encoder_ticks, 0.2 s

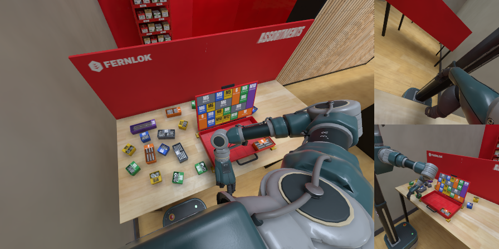R joints 62 70 -109 124 98 -79 -120, 165 -229 88, -16 3 -99, -97 18 16, 73, tips 15 3 124, 23 91 126, 6 91 126, -10 40 66, -22 39 60. Torso joints 852. Base. Head -20 55. Camera 120 -30 712, 54 -19 -82, -34 -94 0
2756,2843,803,3462,3164,1151,683,73,15,3,124,23,91,126,6,91,126,-10,40,66,-22,39,60,852,0,0,2048,1821,2675

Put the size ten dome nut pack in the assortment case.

2765,2795,818,3447,3157,1141,698,73,15,2,124,23,91,126,6,91,126,-10,40,65,-21,39,60,852,0,0,2048,1822,2675
